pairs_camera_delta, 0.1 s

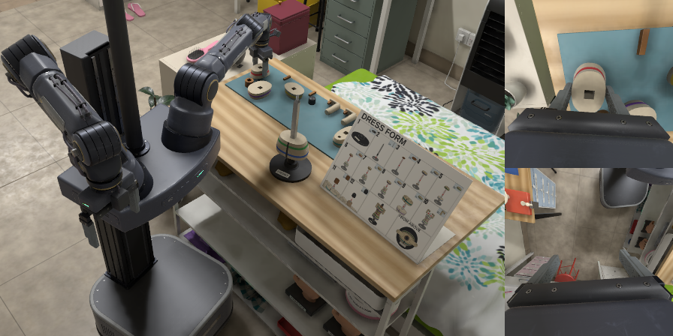R -292 118 1166, -3 73 68, 56 -55 62, 110. L 32 -421 2341, -2 73 68, 55 57 -61, 60. Base. Camera 1320, 3 -73 -68

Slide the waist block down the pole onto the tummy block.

R: position x=+0 y=+0 z=+0 rotation rx=+0.1 ry=+0.0 rz=+0.0 | L: position x=+1 y=-22 z=-21 rotation rx=-0.1 ry=+0.3 rz=+0.4 grip=-10 | base forward=+0 left=+0 turn_left=+0.0
